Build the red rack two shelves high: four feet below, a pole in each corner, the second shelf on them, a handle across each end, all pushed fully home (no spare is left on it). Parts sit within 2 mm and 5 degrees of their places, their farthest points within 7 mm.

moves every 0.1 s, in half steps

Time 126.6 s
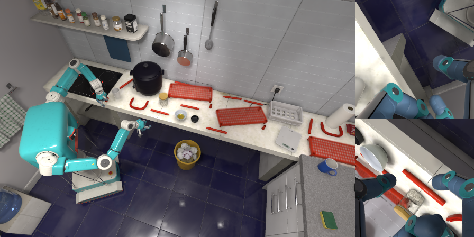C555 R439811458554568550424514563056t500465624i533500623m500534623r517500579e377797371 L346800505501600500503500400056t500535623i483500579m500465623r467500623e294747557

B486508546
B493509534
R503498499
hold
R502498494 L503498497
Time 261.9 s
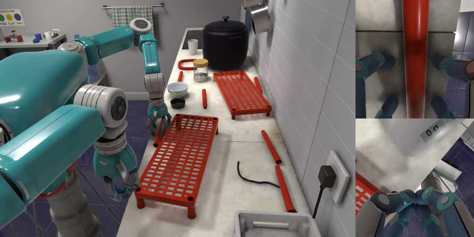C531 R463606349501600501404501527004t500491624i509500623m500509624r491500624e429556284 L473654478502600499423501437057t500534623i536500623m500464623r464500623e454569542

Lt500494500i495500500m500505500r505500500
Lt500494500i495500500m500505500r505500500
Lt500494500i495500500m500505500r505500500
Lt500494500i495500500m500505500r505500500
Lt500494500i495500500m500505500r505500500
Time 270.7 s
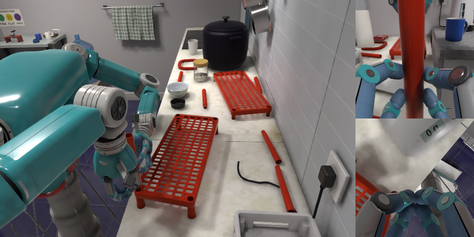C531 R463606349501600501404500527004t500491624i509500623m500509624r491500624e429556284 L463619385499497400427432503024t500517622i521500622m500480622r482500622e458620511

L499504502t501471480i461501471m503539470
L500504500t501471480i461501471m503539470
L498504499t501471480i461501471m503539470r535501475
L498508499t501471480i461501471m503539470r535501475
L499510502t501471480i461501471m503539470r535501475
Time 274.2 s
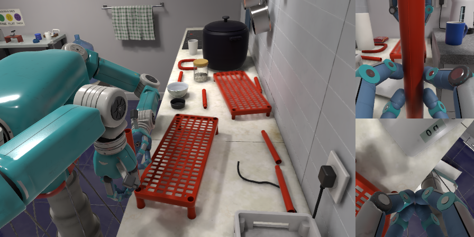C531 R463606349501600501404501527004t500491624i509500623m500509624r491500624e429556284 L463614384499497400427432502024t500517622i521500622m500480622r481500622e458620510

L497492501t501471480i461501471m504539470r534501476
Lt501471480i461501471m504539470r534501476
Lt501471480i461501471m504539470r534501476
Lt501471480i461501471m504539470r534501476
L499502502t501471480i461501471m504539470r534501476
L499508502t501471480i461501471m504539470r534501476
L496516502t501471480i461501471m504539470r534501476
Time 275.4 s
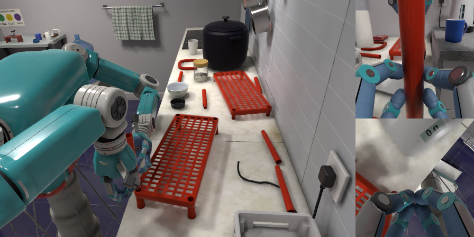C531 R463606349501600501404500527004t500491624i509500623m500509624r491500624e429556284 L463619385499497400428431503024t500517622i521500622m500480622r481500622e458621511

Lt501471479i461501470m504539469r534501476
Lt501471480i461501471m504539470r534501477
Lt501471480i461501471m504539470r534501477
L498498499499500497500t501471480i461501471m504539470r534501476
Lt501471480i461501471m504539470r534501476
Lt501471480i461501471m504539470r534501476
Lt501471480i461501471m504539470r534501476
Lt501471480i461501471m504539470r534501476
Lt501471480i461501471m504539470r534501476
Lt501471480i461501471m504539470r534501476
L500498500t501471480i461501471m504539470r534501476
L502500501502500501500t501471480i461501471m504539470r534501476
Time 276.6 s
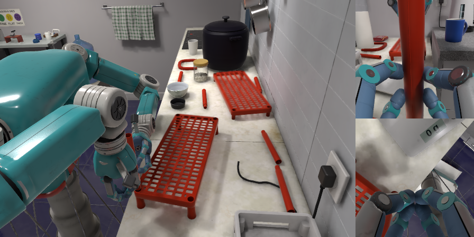C531 R463606349501600501404500527004t500491624i509500623m500509624r491500624e429556284 L463619385499497400427432503024t500517622i521500622m500480622r481500622e458621511

L501504503t501471480i461501471m504539470r534501476
L499504502t501471480i461501471m504539470r534501476
L498504499t501471480i461501471m504539470r534501476
L498506499t501471480i461501471m504539470r534501476
L497508501t501471479i461501470m504539470r534501476
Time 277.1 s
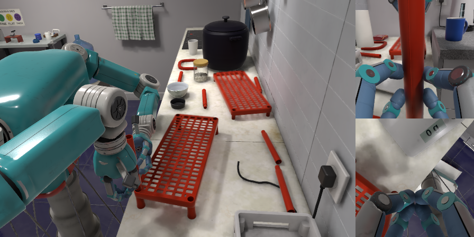C531 R463606349501600501404501527004t500491624i509500623m500509624r491500624e429556284 L463620385499497400427432503024t500518622i521500622m500480622r482500622e458620511

L499510502t501471480i461501470m504538470r533501476
L500510500t501471480i461501470m504538470r533501477
Lt501471480i461501470m504538470r533501477
Lt501471479i461501469m504538470r533501476
L499510502502500501500t501471479i460501469m504538470r533501476
Lt501471479i461501469m504538470r533501476
L500510500t501471479i461501469m504538470r533501476
L500508500t501471480i461501470m504538471r533501477
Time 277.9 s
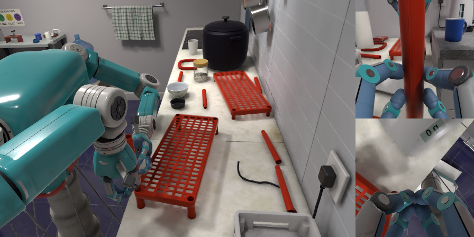C531 R463606349501600501404501527004t500491624i509500623m500509624r491500624e429556284 L463620385499496400427432504024t500518622i521500622m500480622r482500622e458620511

L500498500t501471480i461501470m504538471r533501477
L500492500t501471480i461501470m504538471r533501477
L500488500t501471479i461501470m504538470r533501476
L502488501t501471479i461501470m504538470r533501476
L502494501t501471479i461501470m504538470r533501476
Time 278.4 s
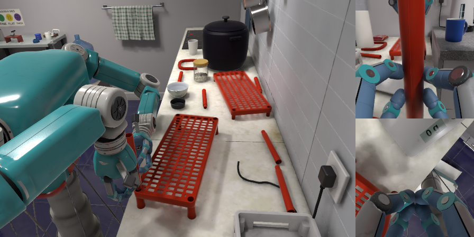C531 R463606349501600501404500527004t500491624i509500623m500509624r491500624e429556284 L463619385499497400427432503024t500517622i521500622m500480622r481500622e458619511

L500500500t501471480i461501471m504538471r533501477
L498502499t501471480i461501471m504538471r533501477
L498502499t501471480i461501471m504538471r533501477
L498502499t501471479i461501470m504538470r533501476
L497504501t501471479i461501470m504538470r533501476
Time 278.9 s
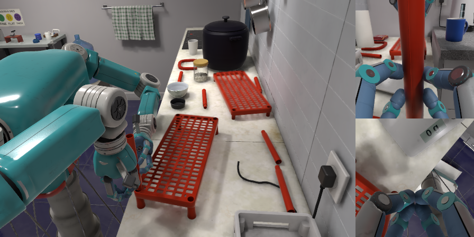C531 R463606349501600501404501527004t500491624i509500623m500509624r491500624e429556284 L463619385499497400427432503024t500517622i521500622m500480622r481500622e459619511

L497506501t501471480i461501471m504538471r533501477
L499506502t501471480i461501471m504538471r533501477
L500508500t501471480i461501471m504538471r533501477
L500510500t501471479i461501470m504538470r533501477
Lt501471479i461501470m504538470r533501477
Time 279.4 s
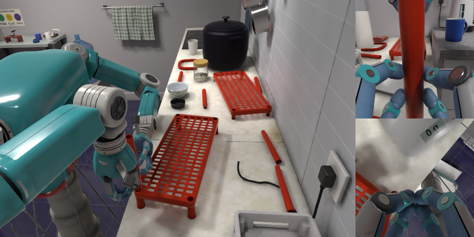C531 R463606349501600501404501527004t500491624i509500623m500509624r491500624e429556284 L463620385499496400427432504024t500518622i521500622m500480622r482500622e458619511

Lt501471479i461501469m505538470r533501477
Lt501471479i461501469m505538470r533501477
Lt501471480i461501470m505538471r533501477
L500508500t501471480i461501470m505538471r533501477
L502498501t501471479i461501469m505538470r533501477
L499492502t501471479i461501469m505538470r533501477
L495488501t501471479i461501470m505538470r533501477
L491490499t501471479i461501470m505538470r533501477
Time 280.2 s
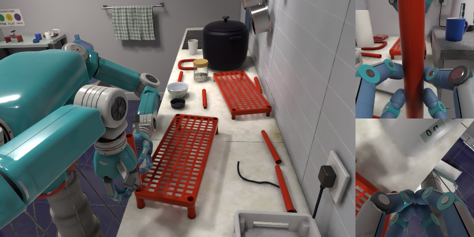C531 R463606349501600501404500527004t500491624i509500623m500509624r491500624e429556284 L463619385499497400427432503024t500517622i521500622m500480622r481500622e458620511

Lt501471479i461501470m505538470r533501477
Lt501471479i461501470m505538470r533501477
L500500500t501471479i461501470m505538470r533501477
L497502501t501471479i461501470m505538470r533501477
L497504501t501471479i461501470m505538470r533501477
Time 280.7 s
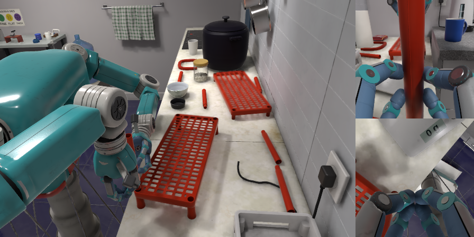C531 R463606349501600501404501527004t500491624i509500623m500509624r491500624e429556284 L462619385499497400427432503024t500517622i521500622m500480622r481500622e458621511

L497504501t501471479i461501470m505538470r533501477
L500504500t501471479i461501470m505538470r533501477
L500506500t501471479i461501470m505538470r533501477
L498506499t501471479i461501470m505538470r533501477
L497504501t501471479i461501470m505538470r533501477
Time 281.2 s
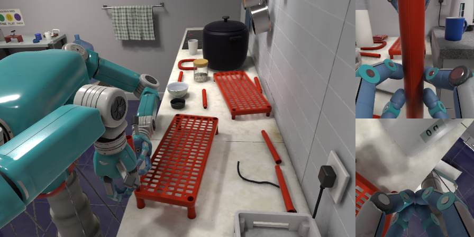C531 R463606349501600501404501527004t500491624i509500623m500509624r491500624e429556284 L462621385499496400427432503024t500517622i521500622m500480622r482500622e458621511

Lt501471479i461501470m505538470r533501477
Lt501471480i461501471m505538471r533501478
Lt501471480i461501471m505538471r533501478
Lt501471479i461501470m505538470r533501477
L500506500t501471479i461501470m505538470r533501477
L500512500t501471479i461501470m505538470r533501477
L500520500t501471479i461501470m505538470r533501477
L499526502t501471480i461501471m505538471r533501478
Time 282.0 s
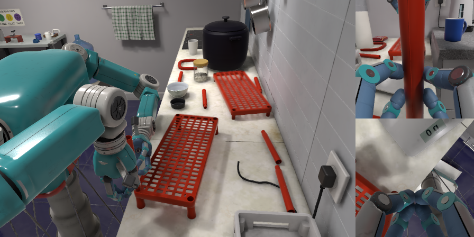C531 R463606349501600501404501527004t500491624i509500623m500509624r491500624e429556284 L462621385499495400427432504024t500518622i521500622m500480622r482500622e458620511

L499534502t501471480i460501469m505538471r532501478
L500536500t501471480i460501469m505538471r532501478
L500534500t501471480i460501469m505538471r532501478
Lt501471480i460501469m505538471r532502478
L500520500t501471480i460501469m505538471r532502478
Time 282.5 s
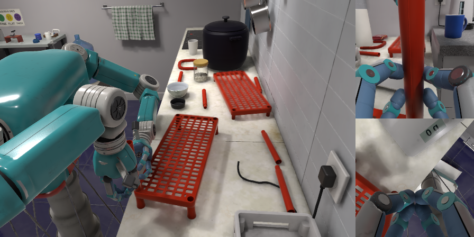C531 R463606349501600501404501527004t500491624i509500623m500509624r491500624e429556284 L462625385499495400427432504024t500518623i521500622m500480622r482500622e458621510

Lt501471480i461501470m505538471r532502478
L499514502t501471480i461501470m505538471r532502478
L499502502t501471480i460501469m505538471r532502478
L500494500t501471480i460501469m505538471r532502478
L500494500t501471480i461501471m505538471r532502478
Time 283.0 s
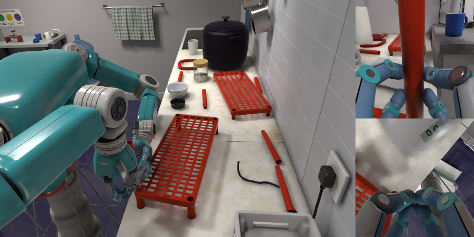C531 R463606349501600501404500527004t500491624i509500623m500509624r491500624e429556284 L462625385499497400427432503024t500518622i521500622m500480622r481500622e457621510

Lt501471480i461501471m505538471r533502478
Lt501471480i461501471m505538471r533502478
Lt501471480i461501471m505538471r533502478
Lt501480488i472501483m502528483r523501487
Lt500495498i492500498m501507498r506500498
Lt500501500i501500500m500499500r499500500
Lt500502500i502500500m500498500r498500500
Lt500503499i503500499m500498499r497500499
Lt500506500i504500500m500496500r496500500
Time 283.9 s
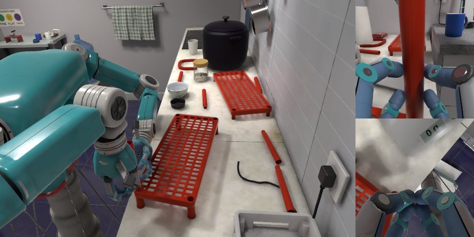C531 R463606349501600501404501527004t500491624i509500623m500509624r491500624e429556284 L462624385499497400427432503032t500521623i524500622m500476623r478500622e457621511

Lt500515500i514500500m500486500r486500500
Lt500516500i515500500m500485500r484500500
Lt500509500i508500500m500492500r489500500
Lt500502500i501500500r496500500
hold
Lm500501500
hold
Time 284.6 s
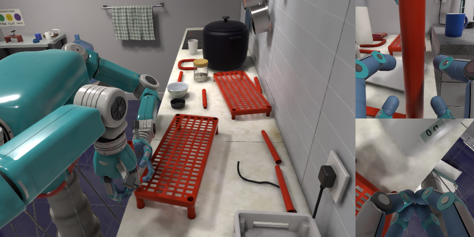C531 R463606349501600501404500527004t500491624i509500623m500509624r491500624e429556284 L462624385499497400427432503057t500535623i535500623m500465623r464500623e457621511

hold
L499494509t500507500i507500500m500494500r494500500
L499492521t500514500i514500500m500486500r487500500
L502490536m500487500
L505490547i509500500r491500500
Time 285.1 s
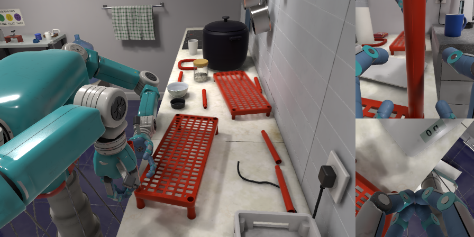C531 R463606349501600501404500527004t500491624i509500623m500509624r491500624e429556284 L463623391499497400427432503080t500547623i546500623m500454623r454500623e458619515

L516488551505498503500
L526490550511494509500
L541494541517488515500
L552496533522484518500
L561498531524482519500e507464520
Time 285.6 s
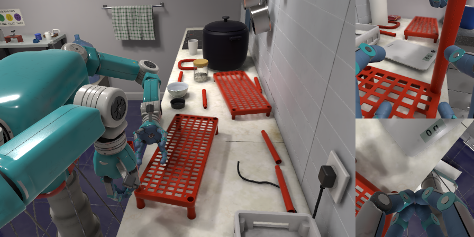C531 R463606349501600501404500527004t500491624i509500623m500509624r491500624e429556284 L474622402508512401436424486084t500549623i548500623m500452623r452500623e457610526

L565500531526482520500e513454517
L564500533524480521500e510458515
L561500538522480522500e505462515
L562498541521478519500e505460515
L561500546521478519500
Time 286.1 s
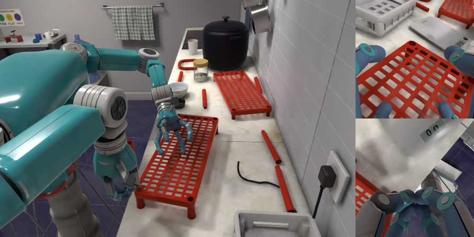C531 R463606349501600501404500527004t500491624i509500623m500509624r491500624e429556284 L492623413522536409458420458084t500549623i548500623m500452623r451500623e460598530

L559500549518476520500
L558500551518474520500
L555500553518474520500
L553498557516474521500
L550500560516474521500
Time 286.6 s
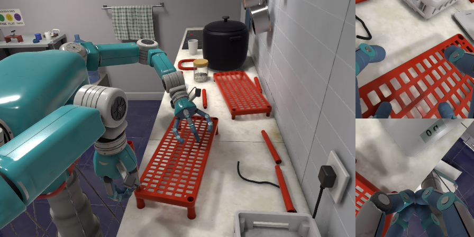C531 R463606349501600501404501527004t500491624i509500623m500509624r491500624e429556284 L507624426532553422483422440084t500549623i548500623m500452623r451500623e460588534

L548500561515474518500
L547498562515472518500
L546498564514472520500e499468506
L542500567512470519500
L537500566510470518500
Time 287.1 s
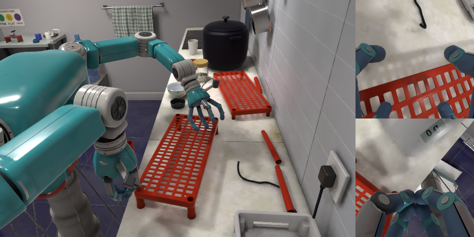C531 R463606349501600501404501527004t500491624i509500623m500509624r491500624e429556284 L521626446539571441518431430084t500549623i548500623m500452623r451500623e459581536

L535500567510470518500
L534498569510470518500
L531500569509468517500
L528500570509468517500
L526500571509468517500
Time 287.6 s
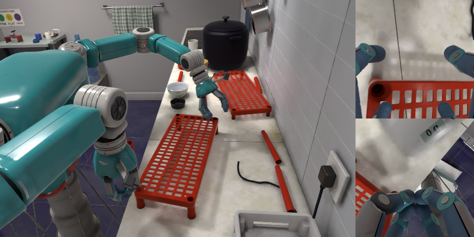C531 R463606349501600501404500527004t500491624i509500623m500509624r491500624e429556284 L530627465541582460550443435084t500549623i548500623m500452623r451500623e458576538

L522498569507468516500
L519500570507468516500
L517500570507468516500
L514500571505468515500
L510500569504466514500
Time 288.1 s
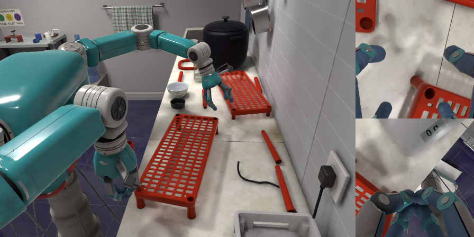C531 R463606349501600501404500527004t500491624i509500623m500509624r491500624e429556284 L536628485538590477576456452084t500549623i548500623m500452623r451500623e456574540

L509500568504466514500
L507498567504466514500
L504498565504466514500e498486503
L502500564504466514500
L500500563502466513500
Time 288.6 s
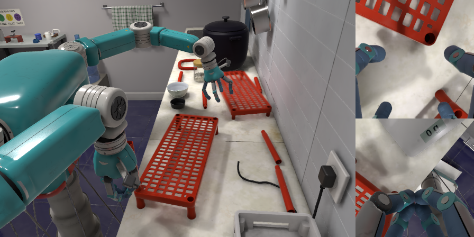C531 R463606349501600501404501527004t500491624i509500623m500509624r491500624e429556284 L537629502532594489591467476084t500549623i548500623m500452623r451500623e456571541

L496500562502466513500
L494500561502466513500
L493500559500466512500
L490498557501466510500
L487500557500464512500
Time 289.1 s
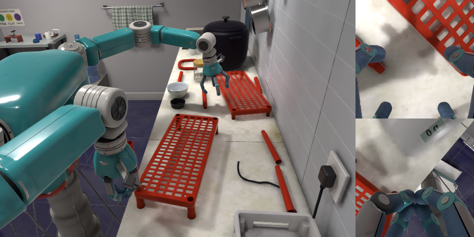C531 R463606349501600501404500527004t500491624i509500623m500509624r491500624e429556284 L535630521521598499597479510084t500549623i548500623m500452623r451500623e455571542

L486500555498464511500
L486500552498466511500
L482500550498466511500
L480500549498466511500
L479500548497466512500
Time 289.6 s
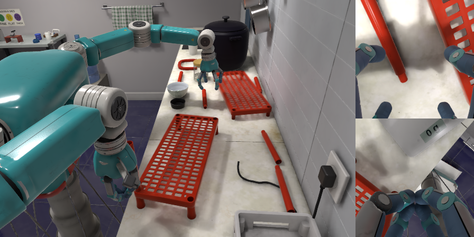C531 R463606349501600501404500527004t500491624i509500623m500509624r491500624e429556284 L531630535510599502590490543084t500549623i548500623m500452623r451500623e453571543

L478502545497466512500
L478506541497466510500
L479508536497468510500
L481516528498476508500
L487522518498486503500
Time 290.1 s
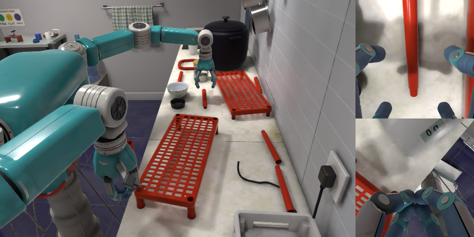C531 R463606349501600501404500527004t500491624i509500623m500509624r491500624e429556284 L526634545501600500575499566084t500549623i548500623m500452623r451500623e453573544

L492520509499494502500
L495514504
L499508502
L500500500
hold
L498496499
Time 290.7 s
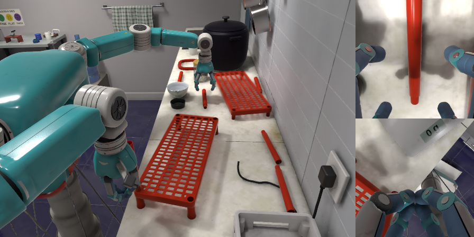C531 R463606349501600501404500527004t500491624i509500623m500509624r491500624e429556284 L525638545500600500574500567084t500549623i548500623m500452623r451500623e453575544

L498500499t500495500i496500500m500504500r505500500
L498514496i495500500m500505500
L498530492t500495500i495500500m500505500r505500500
L497544489498498499500t500495500i495500500m500505500r505500500
L498550487t500495500i495500500m500505500r505500500
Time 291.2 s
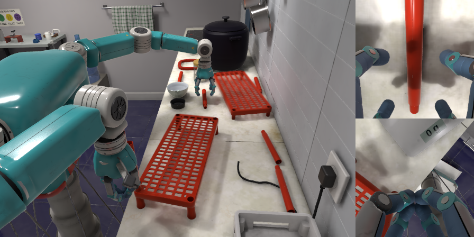C531 R463606349501600501404500527004t500491624i509500623m500509624r491500624e429556284 L525646544500600499574500567072t500542623i543500623m500457623r457500623e453578544

L496546491t500495500i495500500m500505500r505500500
L498536496t500495500i495500500m500505500r505500500
L498526499t500495500i495500500m500505500r505500500
L497516501t500495500i495500500m500505500r505500500
L497508501t500495500i495500500m500505500r505500500
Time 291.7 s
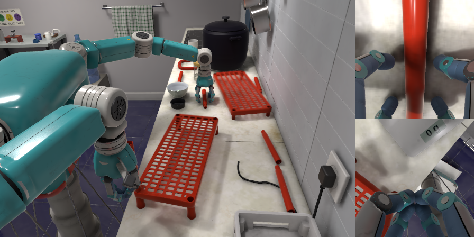C531 R463606349501600501404500527004t500491624i509500623m500509624r491500624e429556284 L525654543500600499574500568059t500535623i537500623m500463623r463500623e454582543

Lt500495500i495500500m500505500r505500500
Lt500495500i495500500m500505500r505500500
Lt500495500i495500500m500505500r504500500
Lt500495500i495500500m500505500r504500500
Lt500495500i495500500m500505500r504500500
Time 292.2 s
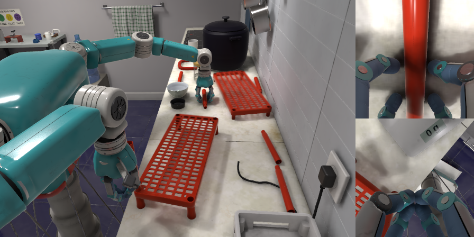C531 R463606349501600501404500527004t500491624i509500623m500509624r491500624e429556284 L525654543501600499574500568044t500528623i530500623m500470623r470500623e454583543

Lt500495500i495500500m500505500r504500500
Lt500495500i495500500m500505500r504500500
Lt500495500i495500500m500505500r504500500
Lt500495500i495500500m500505500r504500500
Lt500501500i498500500m500505500r504500500
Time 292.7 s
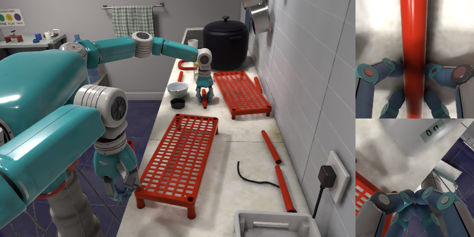C531 R463606349501600501404500527004t500491624i509500623m500509624r491500624e429556284 L525654543501600499574500567032t500521624i524500624m500476624r476500623e454583543

Lt500501500i501500500m500500499r504500501
Lm500500499r504500500
Lt500494498i493500497m500507497r505500498
L500496500t500482491i475500488m500525488r521500488
L500490500t500473484i463500476m500537476r534500476
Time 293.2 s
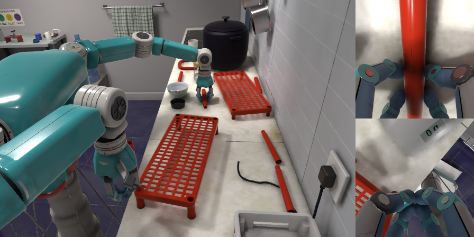C531 R463606349501600501404500527004t500491624i509500623m500509624r491500624e429556284 L525654543500600499574500568028t500520623i522500622m500478622r479500622e454583543

L498480499t500471481i461500471m500540470r537500471
L498466499r536500473
L501452498501502498500t500473482m500538471
L508448495500508496500
L513454489499516490500
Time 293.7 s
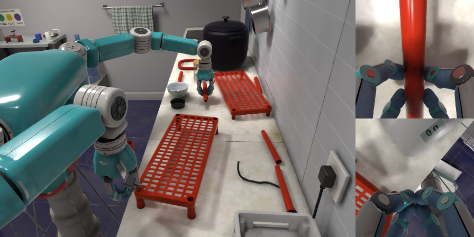C531 R463606349501600501404500527004t500491624i509500623m500509624r491500624e429556284 L526644542503600499577498564025t500519622i520500622m500480622r481500621e453578544

L517462487499522486500
L521472484501528482500
L523478481501530479500
L524480479501530479500
L523482477501532479500
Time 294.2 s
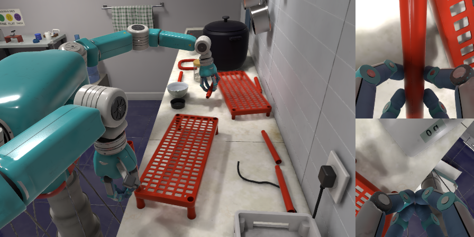C531 R463606349501600501404500527004t500491624i509500623m500509624r491500624e429556284 L533637537520598497589483541025t500519622i520500622m500480622r481500621e451575546

L521482476501532479500
L520482474502530478500
L518482473503530479500
L517482471503530479500
L517482471503530479500
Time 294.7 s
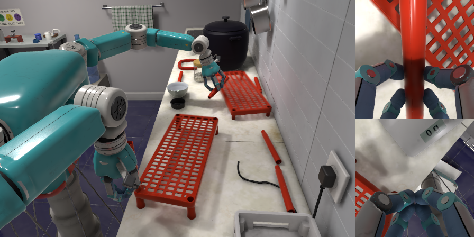C531 R463606349501600501404500527004t500491624i509500623m500509624r491500624e429556284 L539633530536593491592465516025t500519622i520500622m500480622r481500621e448575549

L516482470503528479500e494494506
L514482469502528478500
L513482466502530478500
L512482468504530477500
L510482467504528477500m499538470r535500475
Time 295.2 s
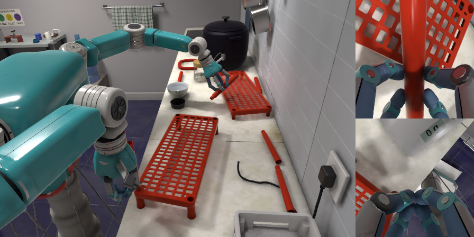C531 R463606349501600501404500527004t500491624i509500623m500509624r491500624e429556284 L544628520553583481582444487025t500519622i520500622m500480622r481500621e446575550

L509482466504526477500
L507482465504528474500
L504482463504528474500
L502482462505526475500
L502480462505526475500
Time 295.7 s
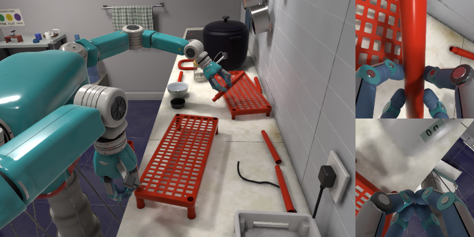C531 R463606349501600501404500527004t500491624i509500623m500509624r491500624e429556284 L546624509565570469561428465025t500519622i520500622m500480622r481500621e444576552

L499482462504526474500
L497484461504524474500
L495482462505524473500
L493482461503524472500
L490482462503522472500m499538470
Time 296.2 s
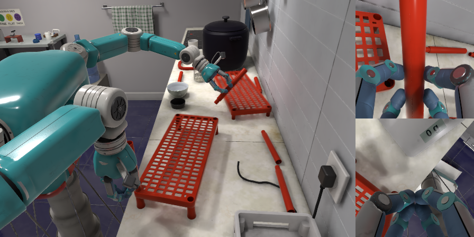C531 R463606349501600501404500527004t500491624i509500623m500509624r491500624e429556284 L545619498572553456531418452025t500519622i520500622m500480622r481500621e442579554

L488482461503522472500m499538470
L486480461504522470500m499538470
L482482459504520470500m499538469
L481480461502520469500m499538469
L478482462502520469500m498538469
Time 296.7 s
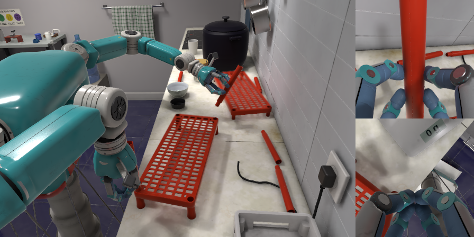C531 R463606349501600501404500527004t500491624i509500623m500509624r491500624e429556284 L541614488575536444500416446025t500519622i520500622m500480622r481500621e440582555

L477482463502518469500m498538469
L474482461502516469500m498538469e486536504
L471482462500516468500m498538469r534500475e481570500
L469484463500516468500m498538469e476598493
L469486466500516465500m498538469e472620481
